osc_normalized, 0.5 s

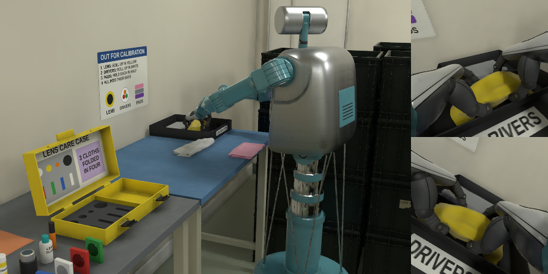R 683 -122 860, -2 28 -96, 97 22 4, 50, tips 15 16 124, 21 79 126, 4 83 125. L 667 -59 862, 16 -55 -82, -97 -22 -5, 51, tips 16 -16 124, 21 -80 125, 5 -83 125. Base. Camera -807 1889 1462, 57 -78 -26, -81 -59 1

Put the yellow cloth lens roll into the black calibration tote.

[0.001, 0.001, 0.044, 0.000, 0.000, 0.000, -0.82, 0.003, -0.070, -0.009, 0.000, 0.038, 0.000, -0.006, 0.048, -0.005, 0.000, 0.003, 0.042, 0.000, 0.000, 0.000, -0.81, -0.001, 0.072, -0.010, 0.001, -0.031, 0.000, -0.008, -0.048, -0.010, 0.000, 0.000, 0.000]
